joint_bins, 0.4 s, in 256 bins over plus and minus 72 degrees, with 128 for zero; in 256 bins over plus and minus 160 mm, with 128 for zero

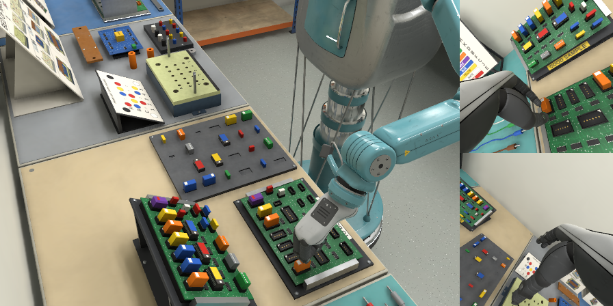R joints 123 2 -87 89 -101 92 -94, 467 69 393, 0 0 -100, 100 0 0, 96, tips 15 -12 123, 21 106 124, 4 106 125. L joints 35 68 -37 79 60 -52 23, 502 541 65, -9 -2 -100, -96 -27 10, 9, tips 15 -29 125, 15 -64 126, 6 -43 74. Torso joints 329. Base. Camera 868 944 780, -32 -67 -67, -91 42 1

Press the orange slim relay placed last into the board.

128 128 128 128 128 128 128 255 128 128 128 128 128 128 128 128 128 131 125 128 117 148 128 87 25 128 128 128 128 128 128 128 128 128 128 128 128 128
